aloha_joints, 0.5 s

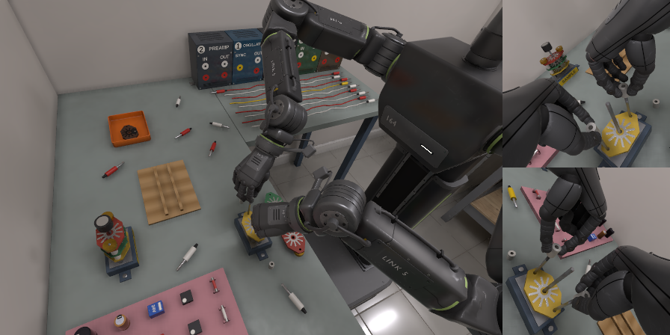R joints 108 29 -118 106 62 -45 68, 546 -32 130, 2 1 -100, 90 43 3, 5, tips 13 30 104, 18 47 105, 3 49 106, -10 42 102, -23 44 92. L joints 63 35 -62 102 62 -65 40, 549 37 130, -13 -28 -95, -91 42 0, 2, tips 13 -27 104, 13 -48 106, 6 -37 56, -8 -35 50, -18 -34 45. Torso joints 697. Base. Camera 738 275 619, -34 -59 -73, -91 41 9
[1.102, 0.614, -1.082, 1.772, 1.088, -1.131, 0.699, 0.03, 0.013, -0.027, 0.104, 0.013, -0.048, 0.106, 0.006, -0.037, 0.056, -0.008, -0.035, 0.050, -0.018, -0.034, 0.045, 1.888, 0.501, -2.064, 1.851, 1.083, -0.793, 1.188, 0.07, 0.013, 0.030, 0.104, 0.018, 0.047, 0.105, 0.003, 0.049, 0.106, -0.010, 0.042, 0.102, -0.023, 0.044, 0.092, 0.697, 0.000, 0.000, 0.000]

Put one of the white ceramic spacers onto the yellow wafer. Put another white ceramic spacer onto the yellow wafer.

[1.021, 0.610, -1.110, 1.736, 1.027, -1.046, 0.672, 0.00, 0.013, -0.035, 0.102, 0.014, -0.041, 0.103, 0.005, -0.037, 0.056, -0.009, -0.034, 0.051, -0.017, -0.034, 0.046, 1.783, 0.485, -2.089, 1.847, 0.878, -0.789, 1.306, 0.00, 0.012, 0.035, 0.103, 0.017, 0.045, 0.104, 0.003, 0.045, 0.104, -0.010, 0.042, 0.102, -0.023, 0.044, 0.092, 0.696, 0.000, 0.000, 0.000]
